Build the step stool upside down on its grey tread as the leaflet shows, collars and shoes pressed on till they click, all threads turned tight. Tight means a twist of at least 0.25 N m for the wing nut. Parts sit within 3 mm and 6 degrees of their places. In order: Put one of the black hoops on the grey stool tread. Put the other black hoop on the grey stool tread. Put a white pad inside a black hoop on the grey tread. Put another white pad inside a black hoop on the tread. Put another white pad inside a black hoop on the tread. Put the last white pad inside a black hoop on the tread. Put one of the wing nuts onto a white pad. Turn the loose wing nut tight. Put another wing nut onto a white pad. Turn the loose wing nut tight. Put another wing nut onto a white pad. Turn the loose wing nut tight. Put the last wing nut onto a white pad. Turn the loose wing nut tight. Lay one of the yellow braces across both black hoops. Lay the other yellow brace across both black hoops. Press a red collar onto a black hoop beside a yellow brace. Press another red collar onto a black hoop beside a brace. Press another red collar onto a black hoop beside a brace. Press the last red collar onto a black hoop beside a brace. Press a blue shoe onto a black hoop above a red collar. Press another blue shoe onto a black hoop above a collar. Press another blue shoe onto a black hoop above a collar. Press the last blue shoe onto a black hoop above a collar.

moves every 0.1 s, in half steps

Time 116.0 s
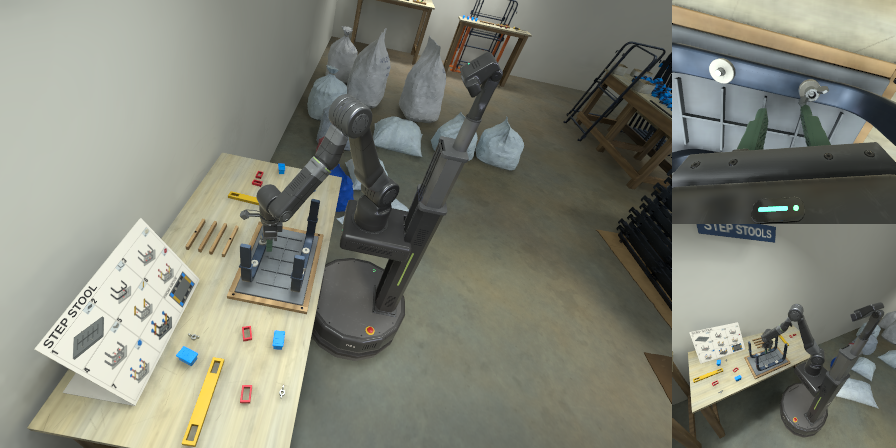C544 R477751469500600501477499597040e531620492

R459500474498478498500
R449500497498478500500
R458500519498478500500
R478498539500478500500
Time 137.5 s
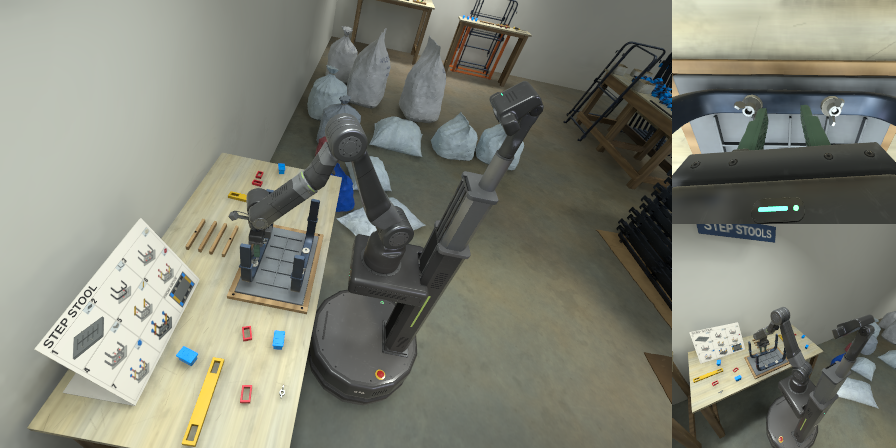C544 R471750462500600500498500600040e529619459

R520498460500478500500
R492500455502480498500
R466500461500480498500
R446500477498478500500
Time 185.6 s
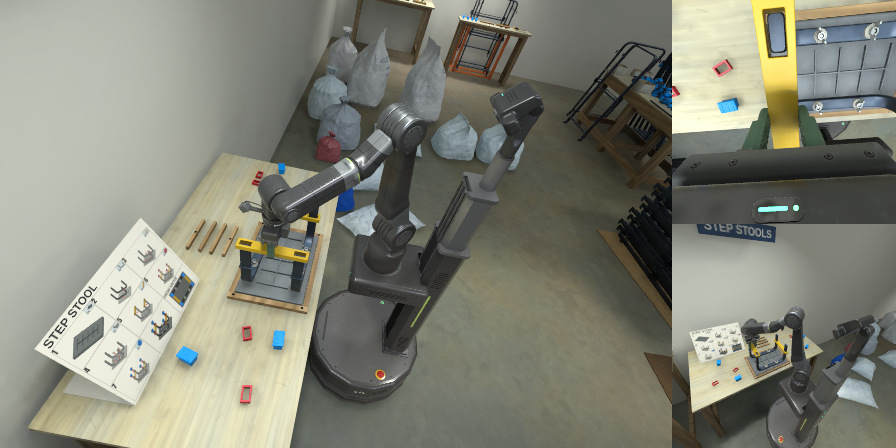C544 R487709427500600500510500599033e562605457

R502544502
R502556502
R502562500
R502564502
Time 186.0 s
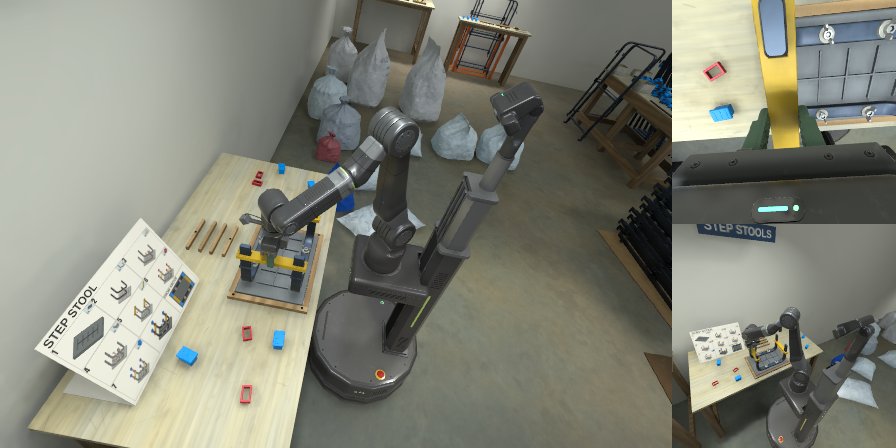C544 R487721427500600500510500600033e557607454

R502560502
R502546502
R502530502
R502514502
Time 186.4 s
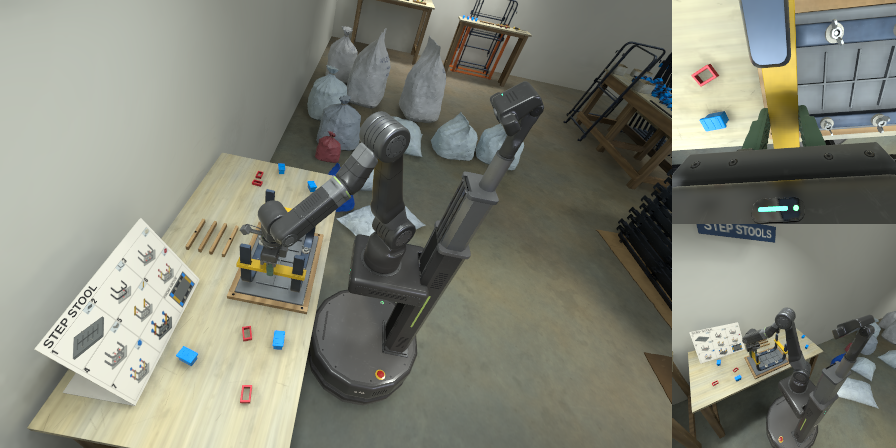C544 R487731427500600500510500599033e552610450

hold
hold
R502498502500500500517
hold
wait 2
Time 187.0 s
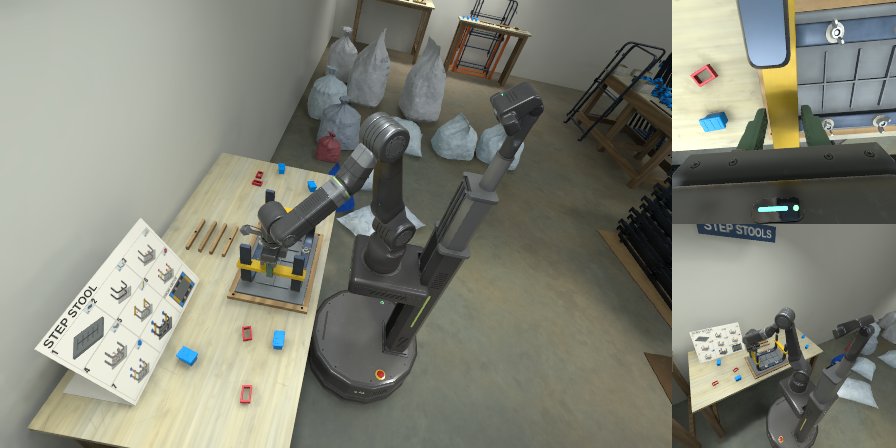C544 R487731427500600500510500599041e551610450

hold
hold
R502494500
R500474500
R500450502
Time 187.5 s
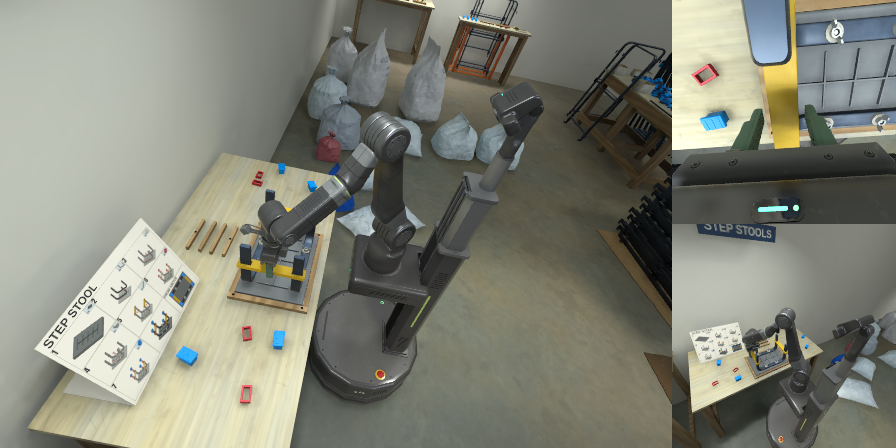C544 R487730427500600500510500599050e553610451

R502418502
R499402494500504500500
R490438461500524500500
R479490426500548500500
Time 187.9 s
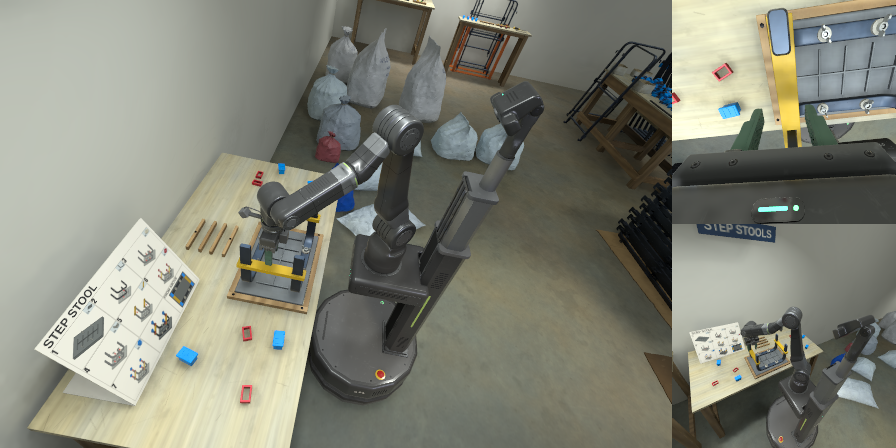C544 R486712424500600500518500598050e559607454

R473532410500566498500
R474552414500572500500
R474564420500574500500
R477568424498576500500
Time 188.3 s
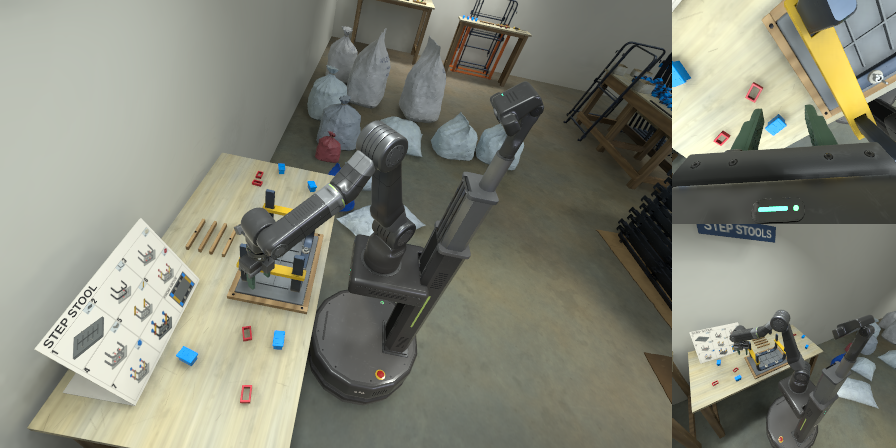C544 R480722405501600501564499577050e549614441

R479578428498572502500
R482586433500564502500
R487588449500548500500
R491580467498534500500
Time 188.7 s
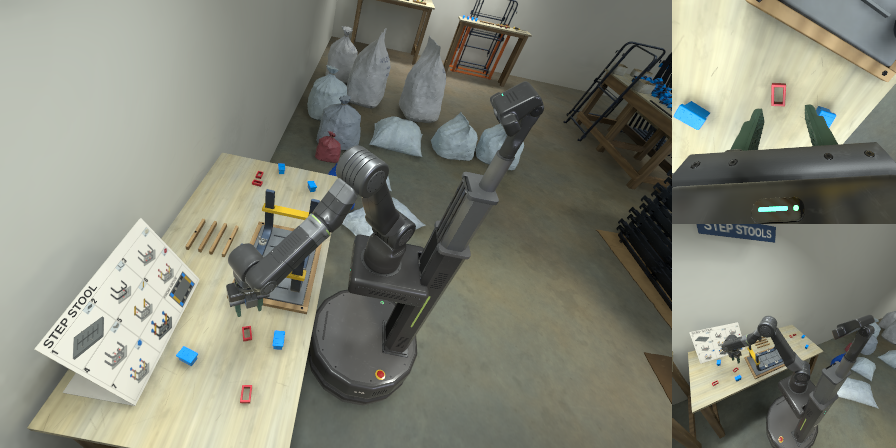C544 R475740390501600501592499539050e538625427

R496558484498520502500
R500538496498510502500
R502518502
hold
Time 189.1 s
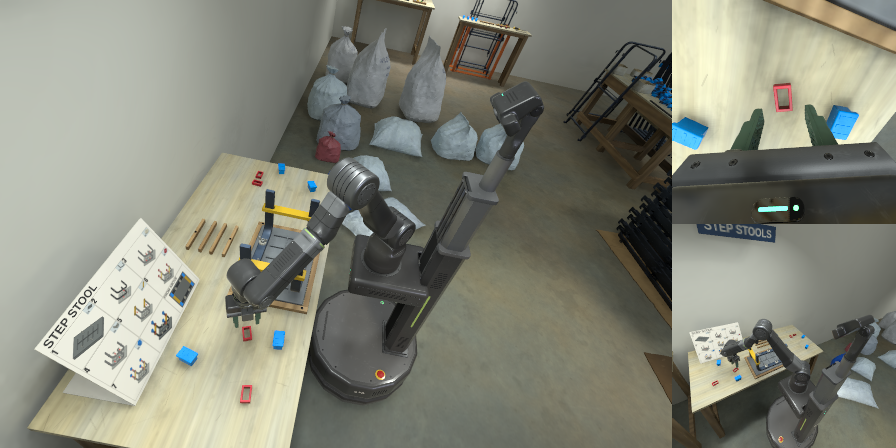C544 R475750388500600500595500530050e535630423

R502498502500500500500
hold
R500502500
R500518500
R502538500
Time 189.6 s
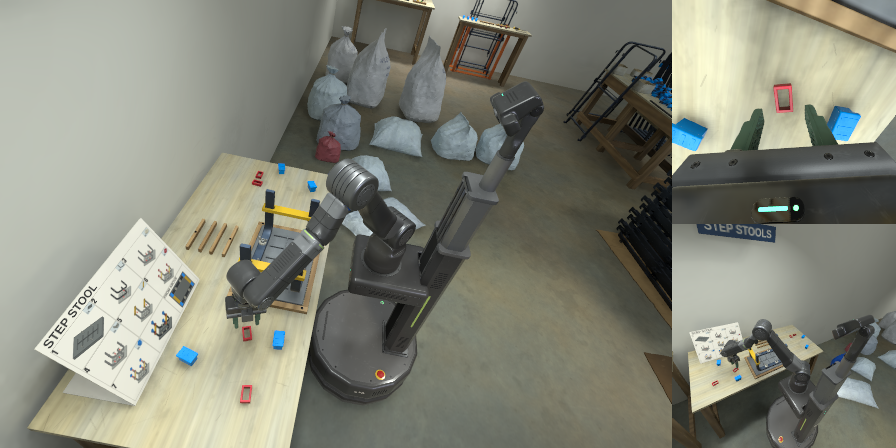C544 R474752388500600500595500530050e534631422

R502552500
R500556500
R500546500
R502532500
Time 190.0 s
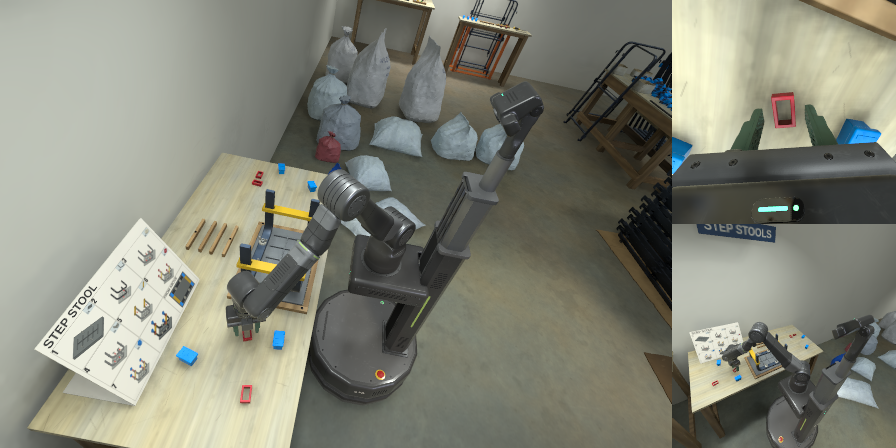C544 R474763387500600500595500530050e530637418

R502514500
R502502502
hold
hold
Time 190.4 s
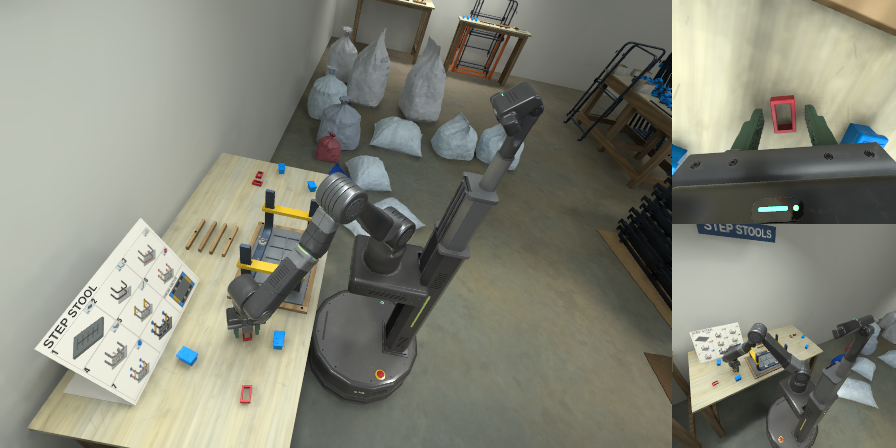C544 R474765387500600500595500530050e529638418

R500498500500500500460
R502498500500500500460
R502498502500500500460
hold
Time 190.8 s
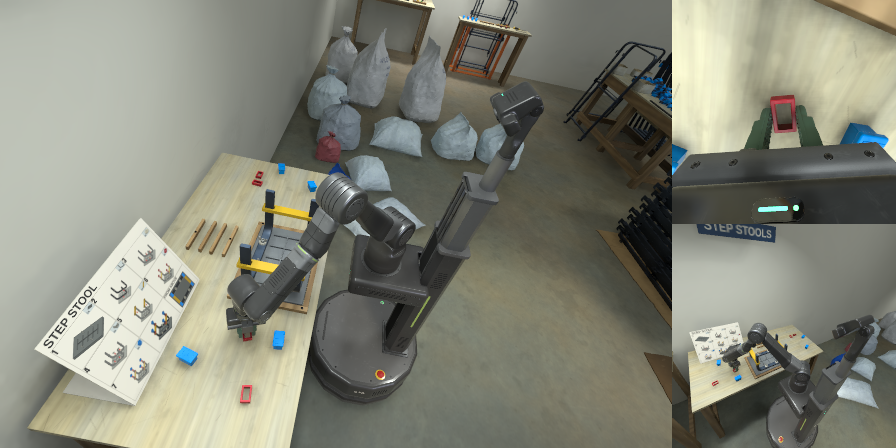C544 R474765387500600500595500530027e529638417

R500498502500500500471
hold
R502494502
R502476502
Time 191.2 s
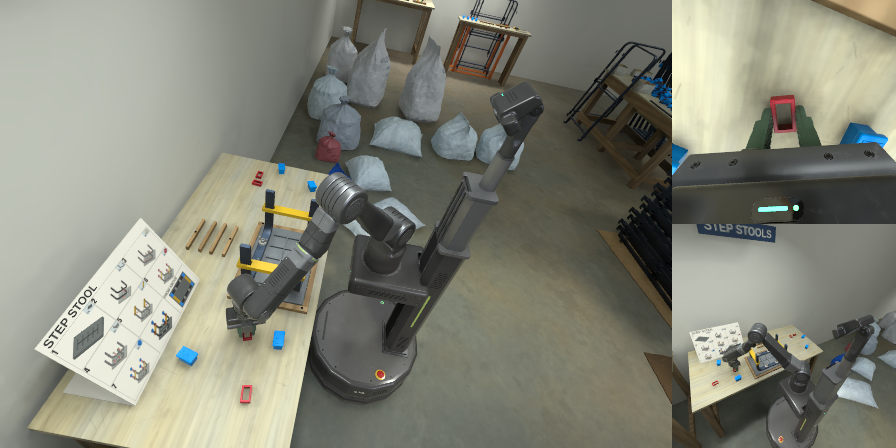C544 R474764387500600500595499530027e529638418

R502450502500498500500
R502420504500490500500
R501396508500482500500
R497384514500474500500
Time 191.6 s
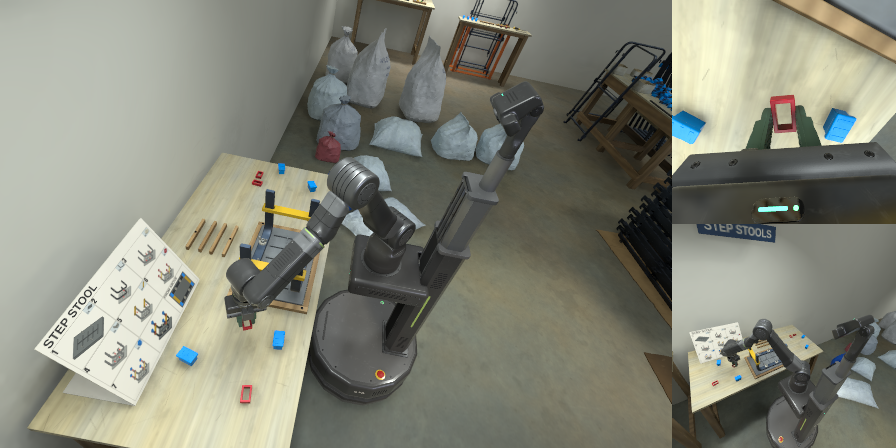C544 R474746388500600500592500539027e535630423

R496384520500470500500
R497388530500466500500
R494390539500460500500
R491394549500452500500
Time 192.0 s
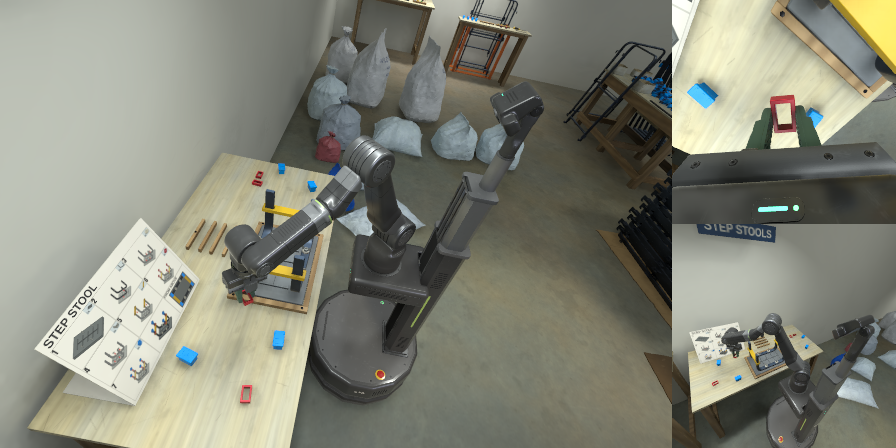C544 R473725394500600500580500559027e543619434

R490400559500448500500
R487408572500442500500
R486416580502438500500
R484424586502438500500
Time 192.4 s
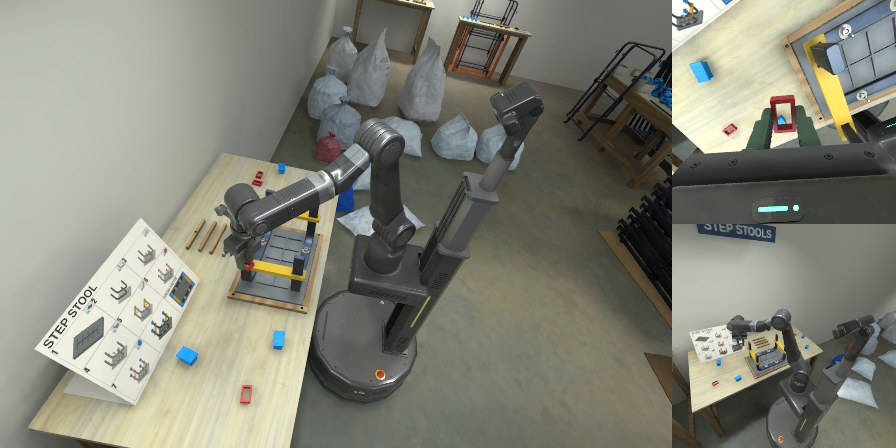C544 R469702411500600500543500590027e548613445

R482430588500442500500
R484446584500454500500
R487468574500464500500
R492496547502478500500
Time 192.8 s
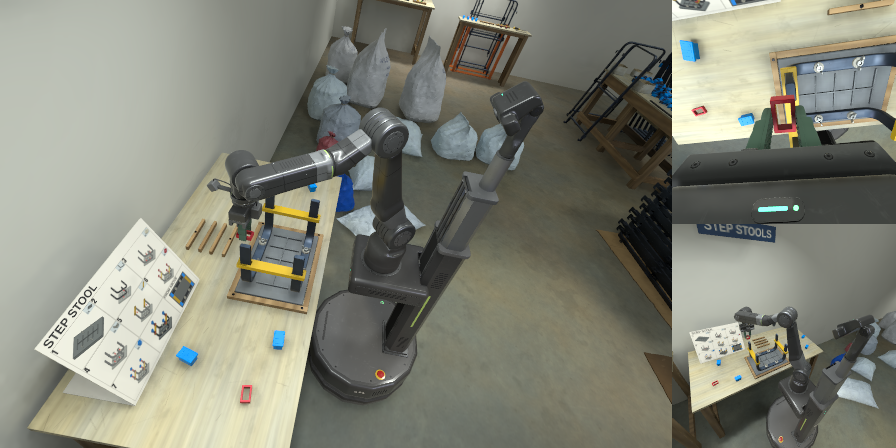C544 R466693428500600499512501599027e551609454

R496516522502490500500
R501516506
hold
hold
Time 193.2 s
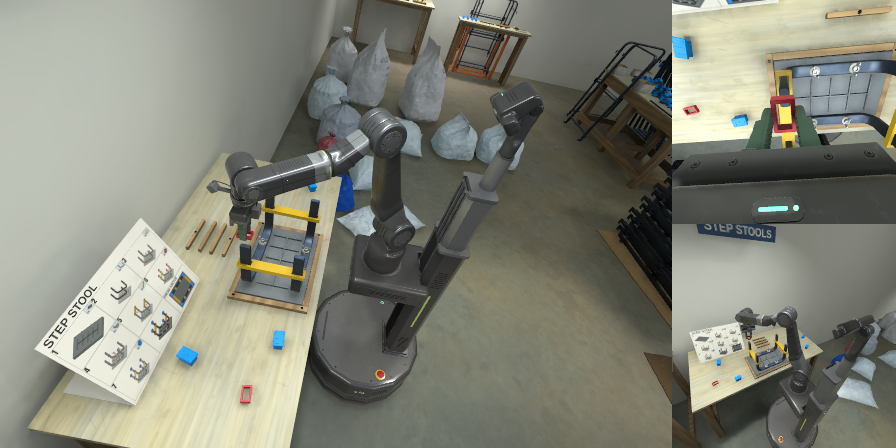C544 R466695429500600500510500600027e550610454

R502498502
R500502502
R500518502
R502536504500502500500
R502542504
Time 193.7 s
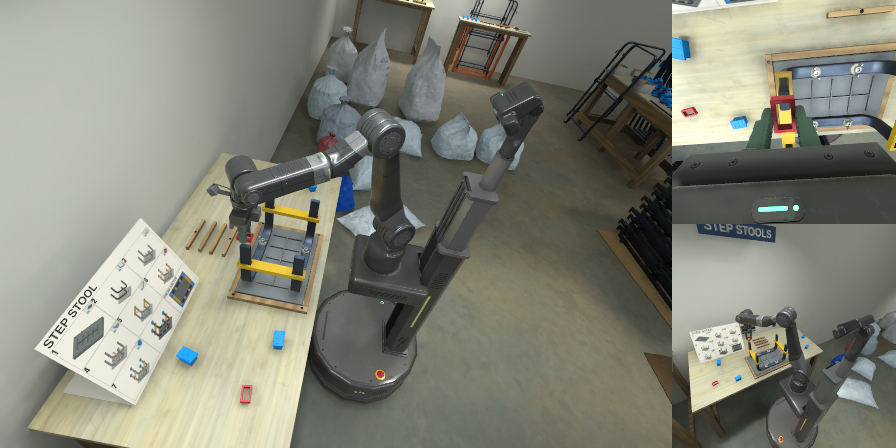C544 R465700429500600500510500599027e549610454

R502538502
R502532502
R502528502
R502532502
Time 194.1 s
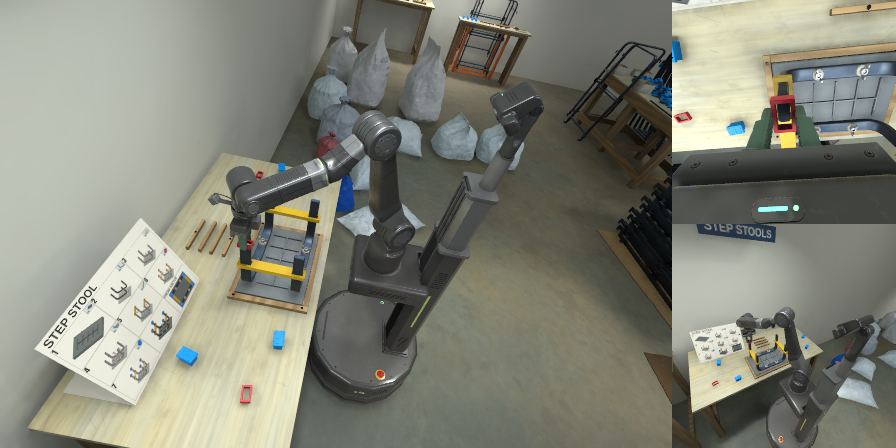C544 R465707429500600500511500599027e547611453

R502540502
R502550500
R502556502
R502552502
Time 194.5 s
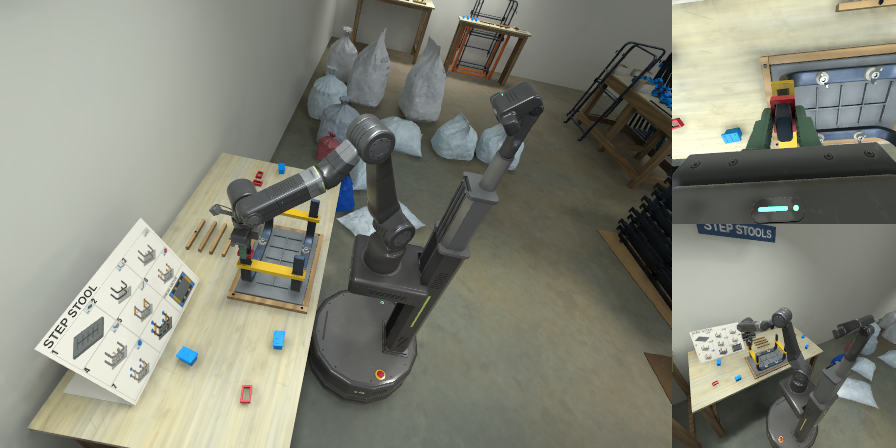C544 R465718429500600500511500599027e543614451

R502542502
R502532502
R502524502
R502520502
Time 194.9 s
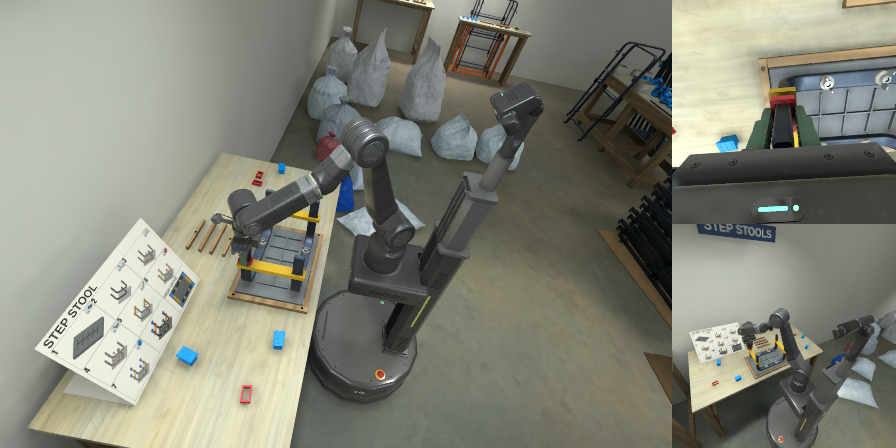C544 R465726429500600500511500599027e539616449

R502520502
R502526502
R502534502
hold
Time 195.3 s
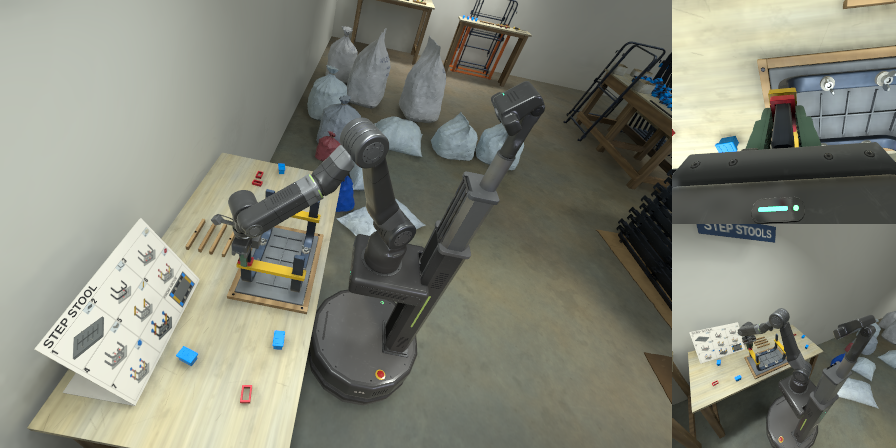C544 R465726429499600500510500599027e539616449

hold
R502516502
R502498502
R502494502
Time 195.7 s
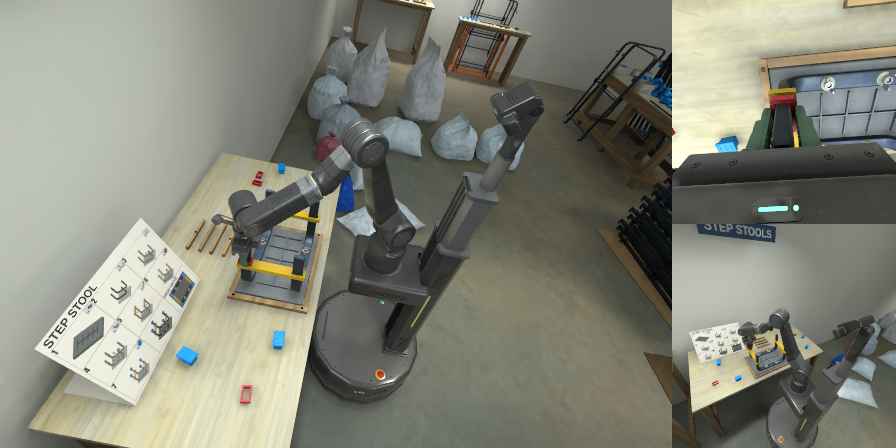C544 R465726429500600500511500599027e540616449

hold
hold
R502494502500500500523
hold
hold
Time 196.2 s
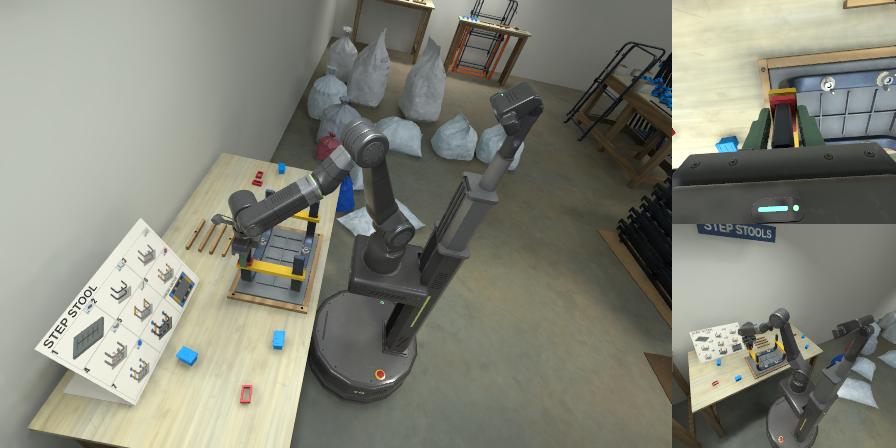C544 R465726429500600500510500599033e540616449

hold
hold
hold
R502486502
R502462502
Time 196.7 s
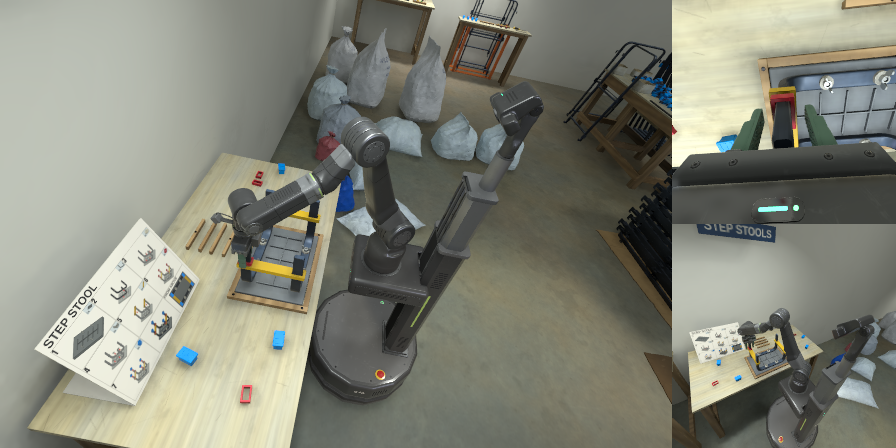C544 R465724429500600500511500599050e540615449

R502430500
R502400500
R506396483500506500500
R512418455500516500500
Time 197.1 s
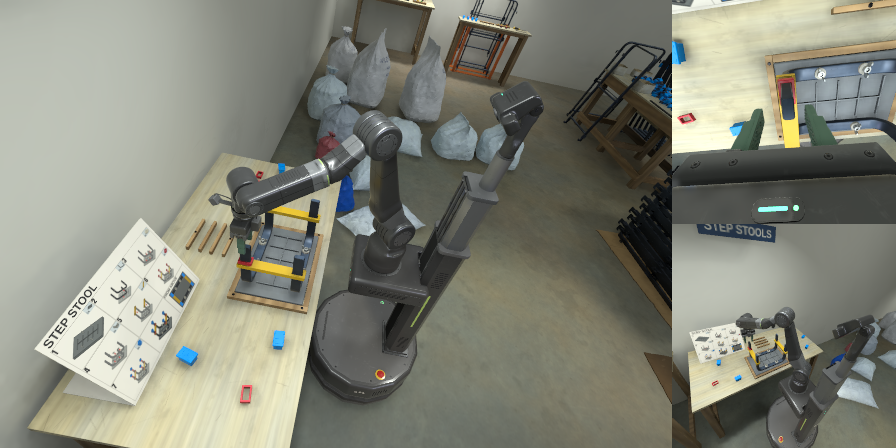C544 R466706428500600500512500599050e547611452

R519460424500526498500
R523508403500538498500
R524544393500546500500
R524558393500550502500
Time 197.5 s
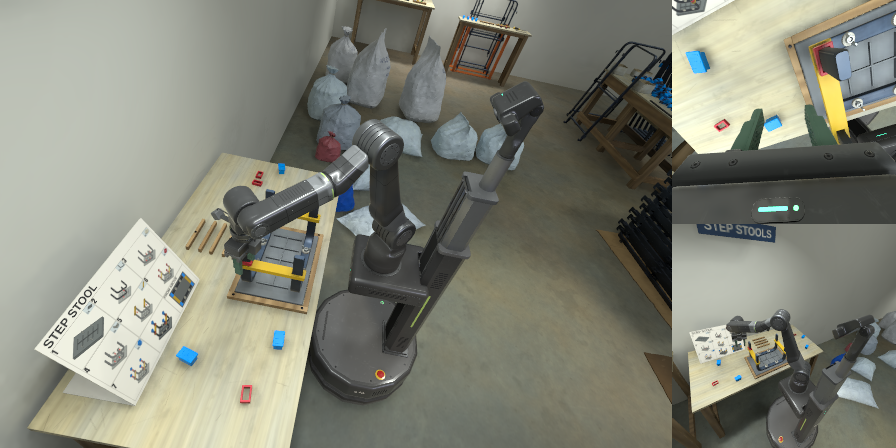C544 R470707405500600501542499591050e548613445

R524562397498554500500
R523564401498556500500
R523566403498556500500
R523568403498556500500
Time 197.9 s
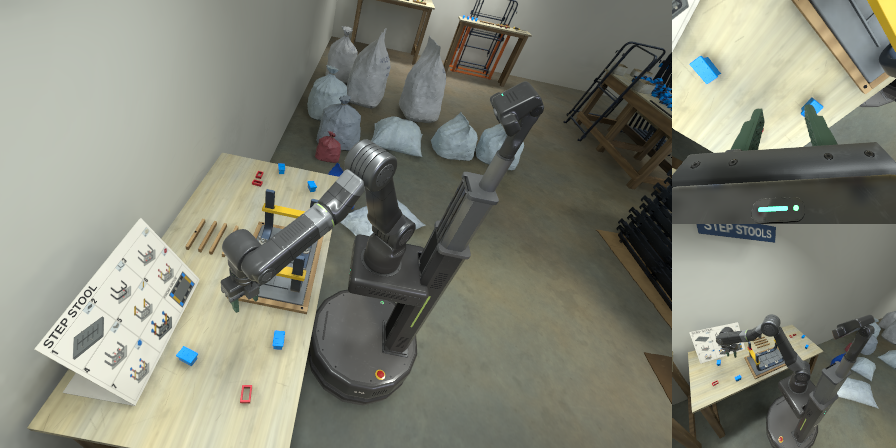C544 R475722383500600500576499566050e544620431

R523568403500556500500
R523568403500554500500
R523568403498552502500
R523568403498548502500
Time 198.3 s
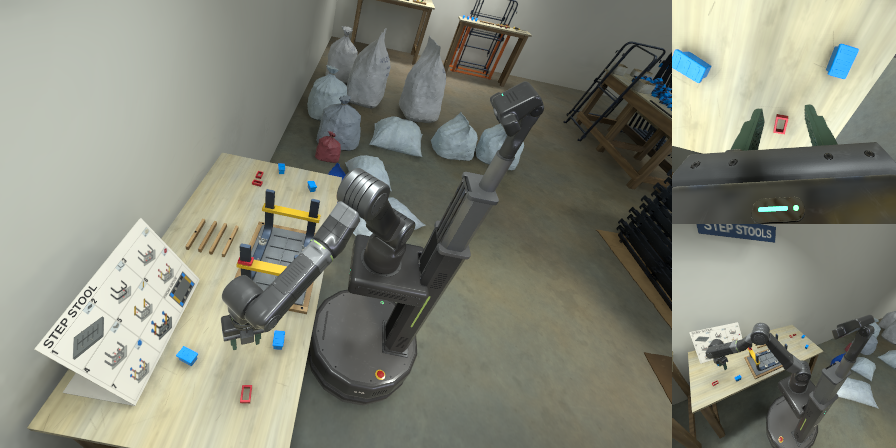C544 R480737361500600501595500531050e541631416

R522562410498540500500
R518556420498532500500
R514544436498522500500
R510530457500514500500
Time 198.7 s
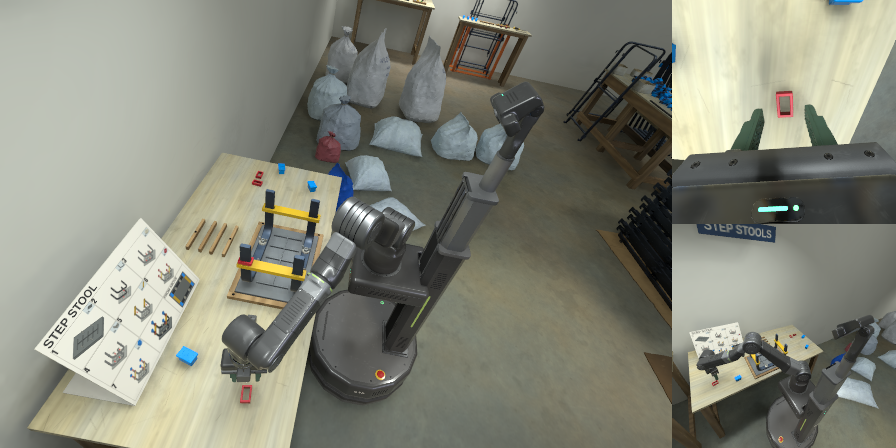C544 R483749345500600500600500510050e540643403

R508514477500508500500
R503504492
hold
hold
hold
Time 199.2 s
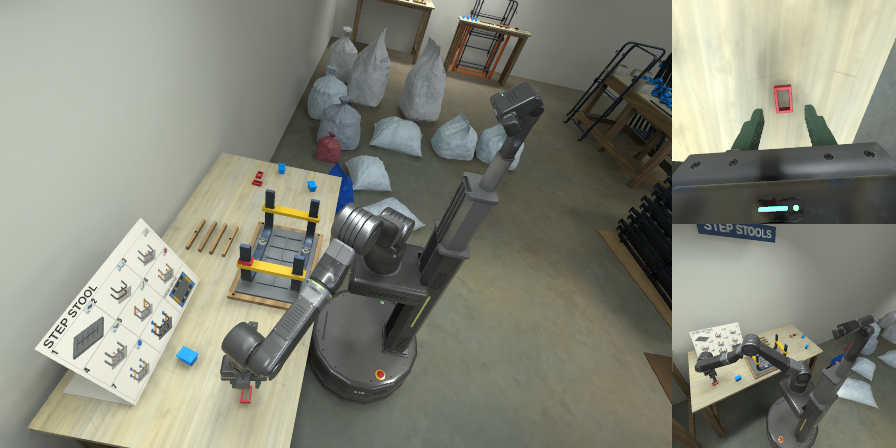C544 R484750343500600500600500507050e540646400

R502518502
R502540500
R502554498
R500554498
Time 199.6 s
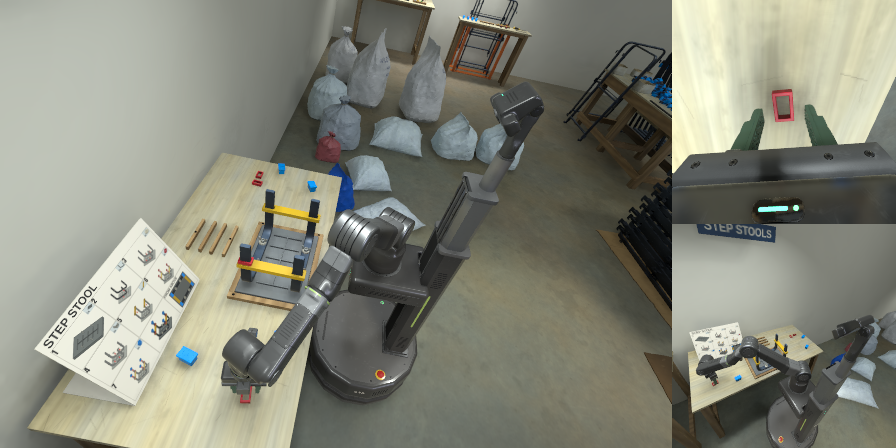C544 R484759342501600501600499508050e539650398

R500546500
R502532500
R502514500
hold
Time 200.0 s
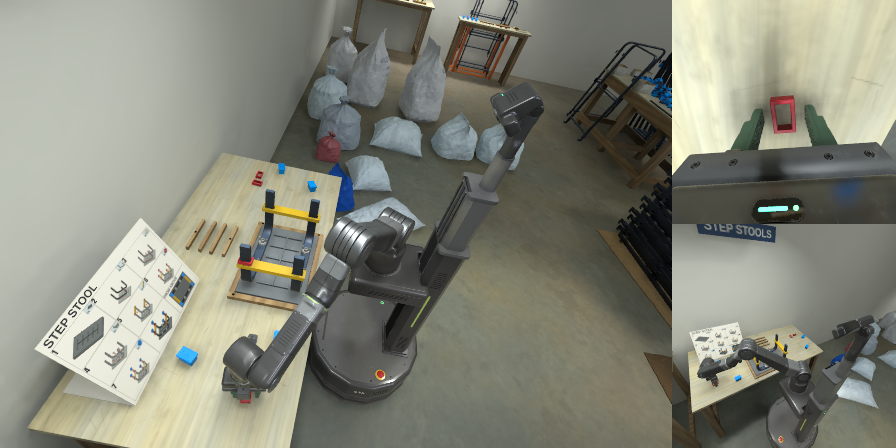C544 R484765342500600500600499508050e538654396

hold
R502498502498500500460
R502498502500500500460
R500498502500500502460
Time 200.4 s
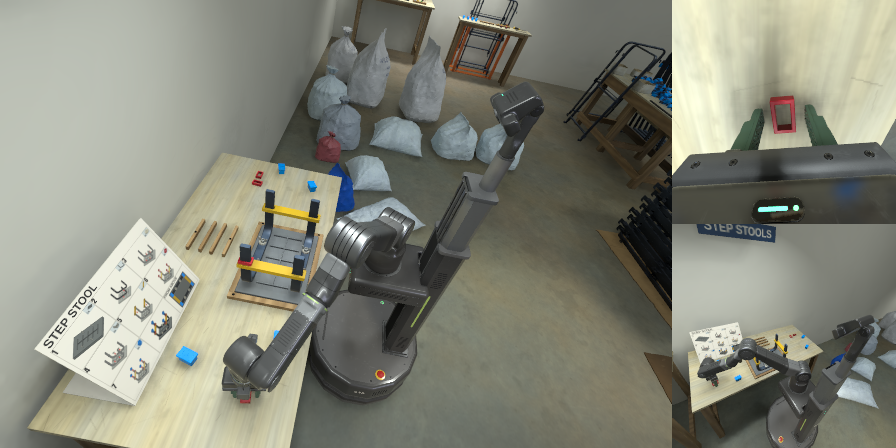C544 R484765342500600500600500508046e538654396

hold
R502498502500500500465
hold
R502494502
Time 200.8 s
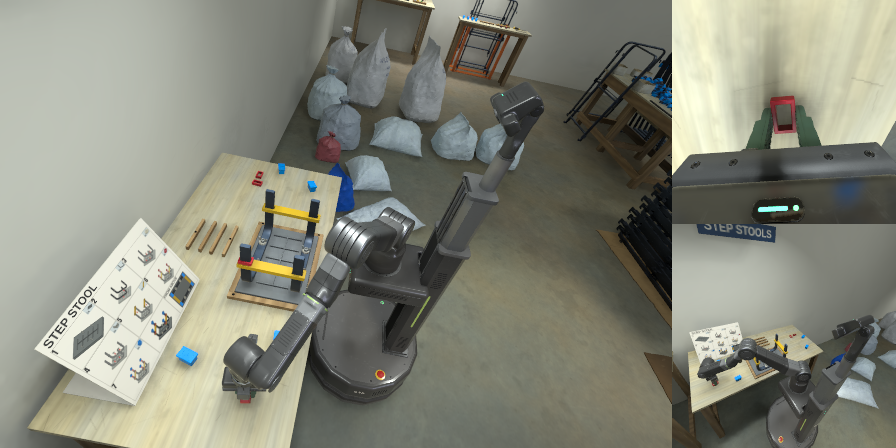C544 R484765342500600500600500508027e538654396

R500476502
R503454506500498500500
R509430529500490500500
R517414555500480500500
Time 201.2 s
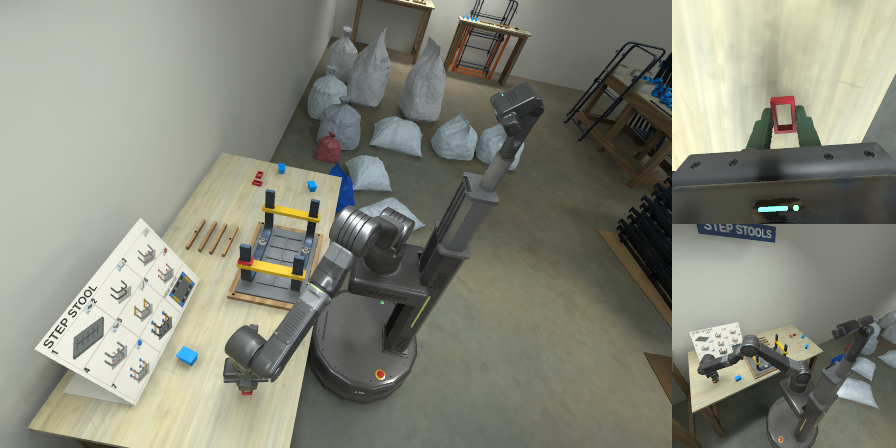C544 R485754346500600500599500513027e540647400

R523412572500472500500
R524418580500468500500
R524422584500462500500
R526424586500458500500
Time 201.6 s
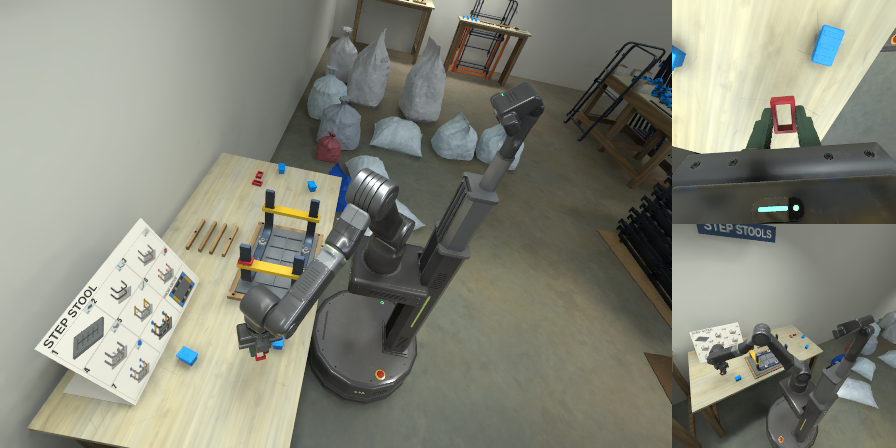C544 R490736363500600499592501538027e546629414

R526426586502454500500
R526426588502450498500
R527428590502448498500
R527428590502448500500
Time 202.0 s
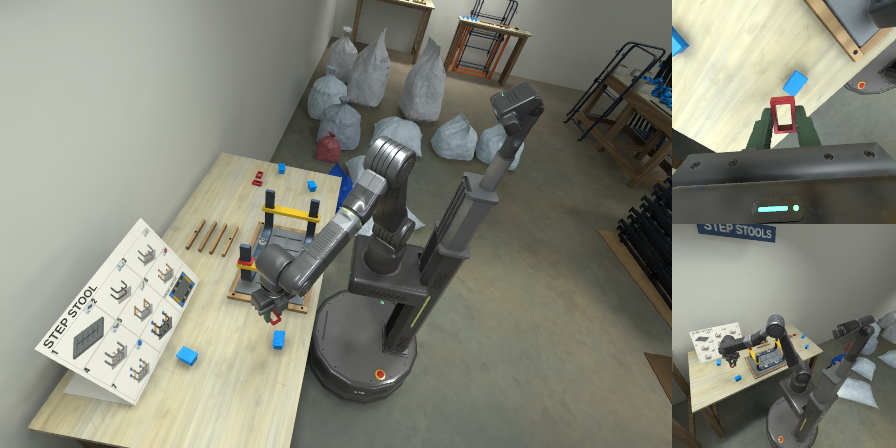C544 R495723380500600500575500566027e555615431

R527428590500448500500
R527430590500450500500
R527432590502452500500
R527432592502452500500
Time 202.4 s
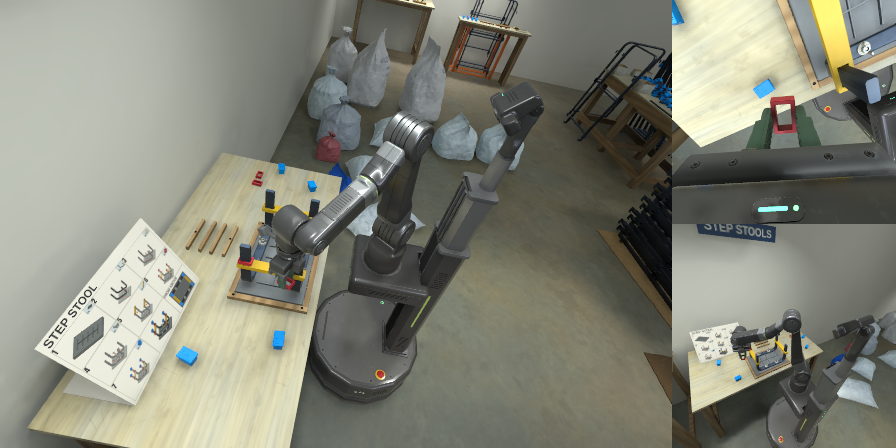C544 R501706402500600500541500591027e566606449

R527434594500456500500
R527440592500460500500
R526452584502468500500
R521466572502476498500
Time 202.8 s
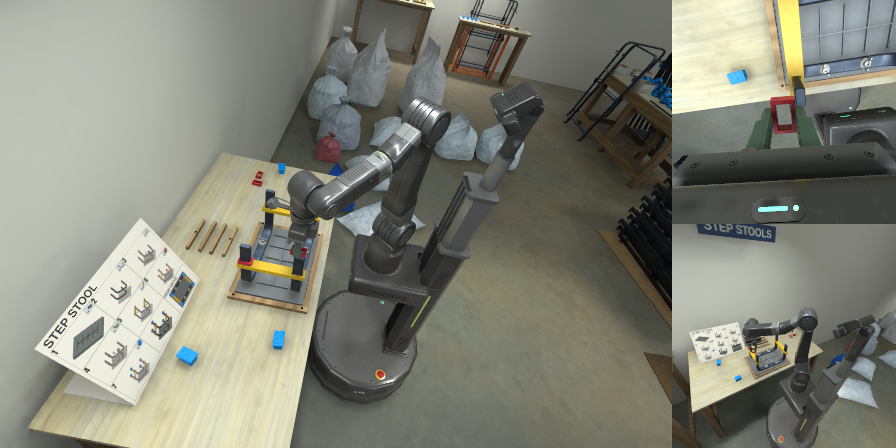C544 R507694420500600499515501599027e579602465

R513492547502486498500
R506512524502494500500
R501512508
hold
